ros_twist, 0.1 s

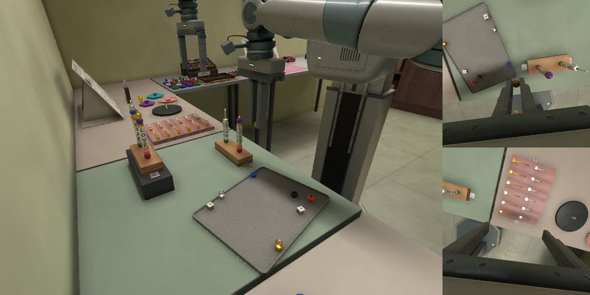R 459 -422 254, 0 0 -100, 0 -100 0, 128. L 537 10 163, 0 0 -100, -14 -99 0, 17. Base. Camera 970 408 400, -53 -70 -47, -78 62 -4

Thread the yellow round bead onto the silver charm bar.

right_twist: {linear: {x: 0.000, y: 0.000, z: 0.000}, angular: {x: 0.00, y: 0.00, z: 0.00}}
right_gripper: {position: 0.128}
left_twist: {linear: {x: -0.025, y: -0.224, z: 0.071}, angular: {x: 0.00, y: 0.00, z: 0.00}}
left_gripper: {position: 0.014}
cmd_vel: {linear: {x: 0.000, y: 0.000}, angular: {z: 0.00}}
